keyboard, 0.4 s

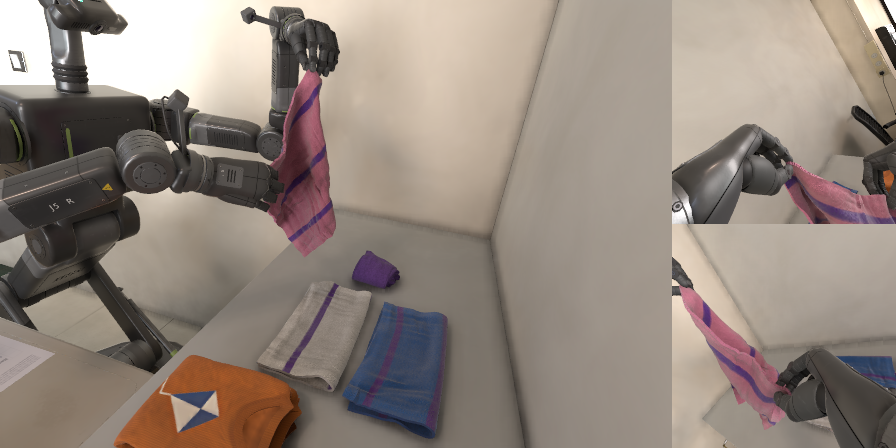R -116 217 665, 19 46 87, 98 -8 -18, 0, tips 17 42 123, 22 57 125, 4 57 125, -13 52 122, -28 54 109. L -46 12 784, 22 80 -56, -46 59 66, 0, tips 17 -46 122, 22 -61 126, 4 -51 123, -13 -51 122, -28 -53 109. Base. Camera 1304, 4 40 92, 100 -9 0

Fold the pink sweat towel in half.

R> a16 r15 s20 k7 e2 L> a11 f9 w5 q5 j3
